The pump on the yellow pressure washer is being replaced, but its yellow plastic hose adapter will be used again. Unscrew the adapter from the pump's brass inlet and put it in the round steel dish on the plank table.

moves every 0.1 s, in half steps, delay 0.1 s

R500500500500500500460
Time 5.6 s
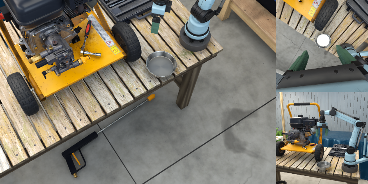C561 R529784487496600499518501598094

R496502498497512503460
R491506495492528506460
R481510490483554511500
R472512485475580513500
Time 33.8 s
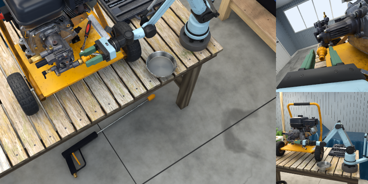C561 R453808454417500444447532578047

R500500500409502440500
R500500500409502440500
R500500500417500444500
R500500500448498465500
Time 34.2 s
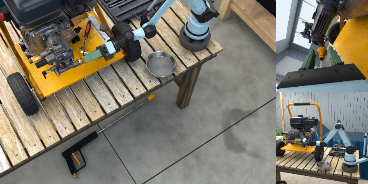C561 R453808454417500445477591535047

R500500500481500487500
hold
R500500500500500500460
R500500500501500502460
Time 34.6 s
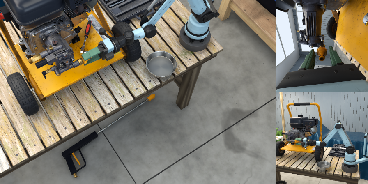C561 R453808454417500444487597520047

R500500500501500502460
hold
hold
R500500500500500500466
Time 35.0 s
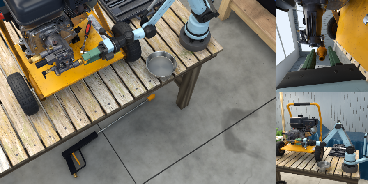C561 R453808454417500444486597520034

R500500500505500503500
R500500500536500525500
R500500500571500548500
R500500500587500558500
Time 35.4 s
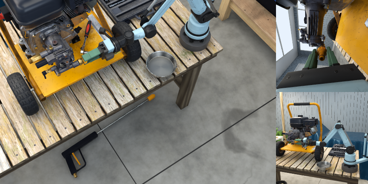C561 R453808454417500444475589538033

R500500500590500558500
R500500500590500558500
R500500500588500560500
R500500500588500560500
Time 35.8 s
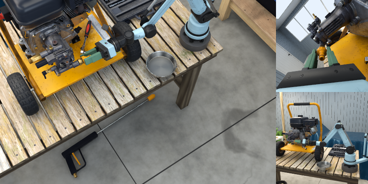C561 R453808454417500444447529579033

R500500500590500558500
R500500500591500560500
R500500500589500561500
R500500500588500560500
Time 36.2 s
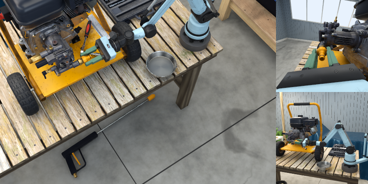C561 R453808454417500444451451572033

R500500500590500558500
R500500500588500560500
R500500500588500560500
R500500500591500560500
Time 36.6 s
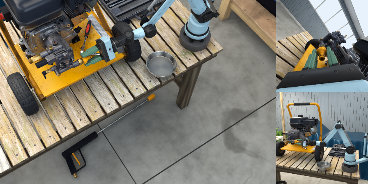C561 R453808454417500444486403521033

R500500500591500560500
R500500500588500560500
R501500502581500555500
R504500502552500535500
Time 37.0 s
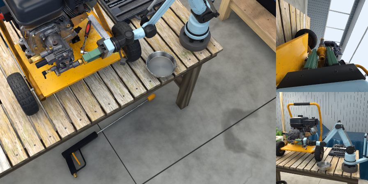C561 R453808454417500444529414457033

R505500503
hold
R501500502500500500500
hold
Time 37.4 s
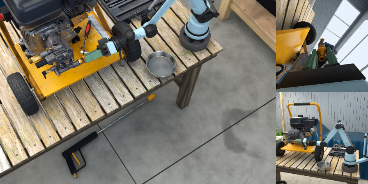C561 R454808454417500444537426445033

hold
R504500502
R511500507
R521498513502500499500
R531498521502500496500
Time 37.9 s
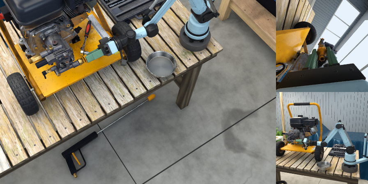C561 R457808456417500444537426444033

R531496521502502493500
R528496515502502490500
R526494512504500489500
R527494514504500486500
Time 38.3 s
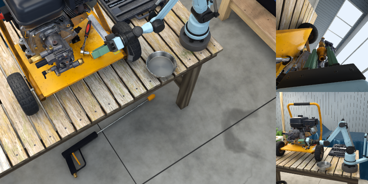C561 R463807460417507445532425442033

R534496516506500479500
R544496518508502472500
R555496522511504463500
R567496528513504453500
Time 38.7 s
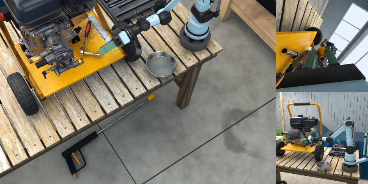C561 R473806464420528447515424437033

R578498532518504446500
R585502534521506441500
R595506533523508437500
R602510532526508437500
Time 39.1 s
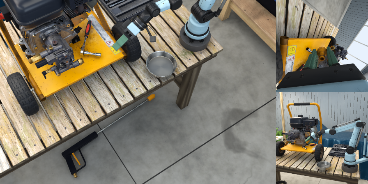C561 R491806471439567458480435426033

R608520533530508436500
R615528532535506435500
R616540531536504439500
R614552528534502446500
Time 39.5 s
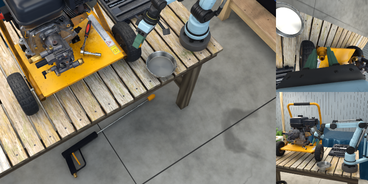C561 R516812479475595481454471416033

R604568523531500456500
R589582517526496468500
R570594512515492480500
R549600506505492491500
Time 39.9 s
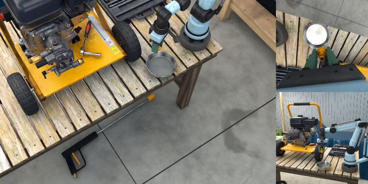C561 R536829484498600499452499412033

R533596502502494496500
R518584500500494497500
R507560499
R502536499
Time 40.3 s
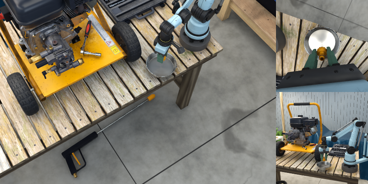C561 R540847484500600500455500411033

R502518499
hold
hold
R498514501
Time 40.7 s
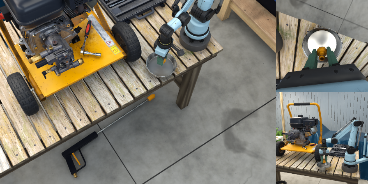C561 R540850484500600500455500411033

R498528501
R498536501
R498538501
R499536498
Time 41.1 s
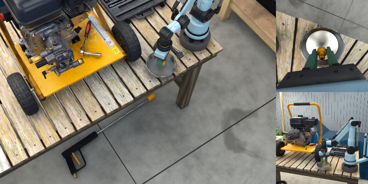C561 R540857485500600500455500411033

R499530498
R500520500
R501514502
hold
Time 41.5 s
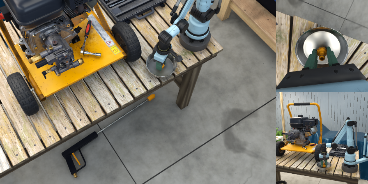C561 R540862485500600500455500411033

R500502500
hold
hold
R500502500500500500517
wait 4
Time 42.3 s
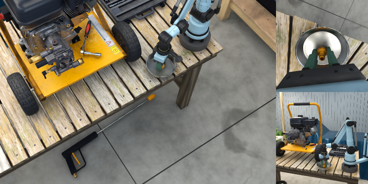C561 R540862485500600500455500411043

hold
R500490500
R500476500
R500458500
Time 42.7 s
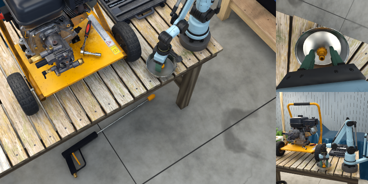C561 R540861485500600500455500411050

R500438500
R500424500
R500416500
R500418500
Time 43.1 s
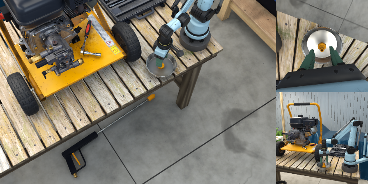C561 R540847485500600500455500411050

R500430500
R500454500
R500480500
hold
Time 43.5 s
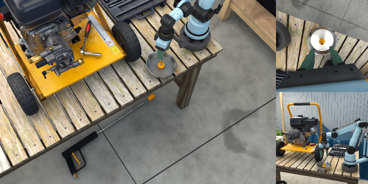C561 R540834485500600500455500411050

hold
hold
hold
hold
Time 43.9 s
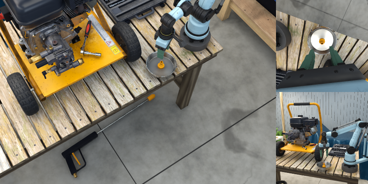C561 R540834485500600500455500411050

hold
hold
hold
hold
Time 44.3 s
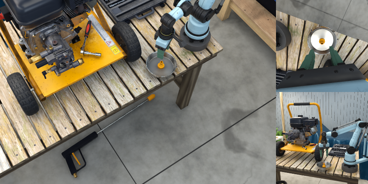C561 R540834485500600500455500411050

done
